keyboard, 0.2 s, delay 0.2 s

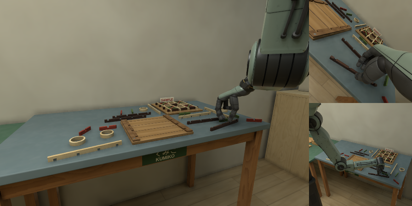R 349 234 721, 0 100 0, -56 0 83, 21, tips 19 36 149, 30 76 150, 8 76 150, -14 48 80. Base. Camera 278, 0 22 98, 100 0 0

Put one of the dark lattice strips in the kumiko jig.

-
